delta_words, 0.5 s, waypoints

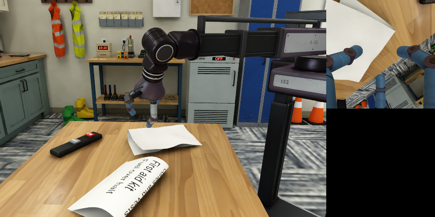R -57 258 725, -19 89 41, -36 -45 82, 62, tips 0 -41 147, 33 19 147, -33 19 147. Camera 1260, 0 31 95, 100 -1 0

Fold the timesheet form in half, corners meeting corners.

R down 44 tipaway 0 close 1t500500500i500500500m500500500
